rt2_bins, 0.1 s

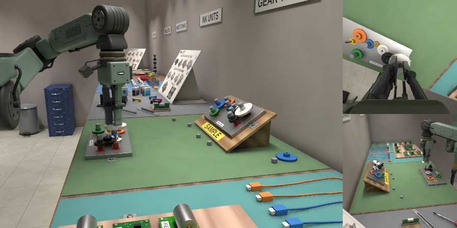R 491 90 921, 0 0 -100, 42 -91 0, 13. Base. Camera 484 -638 1102, 21 95 -23, 98 -21 0

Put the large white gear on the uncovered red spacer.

0 128 128 126 128 128 128 255 128 128 128
